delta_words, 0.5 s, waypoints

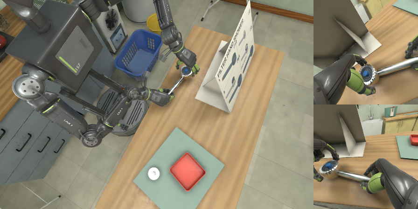R 3 766 338, 43 72 54, 78 0 -63, 10, tips 16 30 124, 15 64 125, 6 45 63, -10 43 56, -22 42 51. L 92 733 449, 0 100 0, -88 0 47, 79, tips 15 0 125, 23 -94 125, 6 -94 126, -10 -40 66, -21 -39 59. Base. Camera 783, -9 94 33, 100 9 0

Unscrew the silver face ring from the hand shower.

R down 1 close 10t501510498i502491498m500500500r500500500l500500500 L right 1 cw 37 close 1t500501500i500500500m500500500r500499499l500500500 B500501500
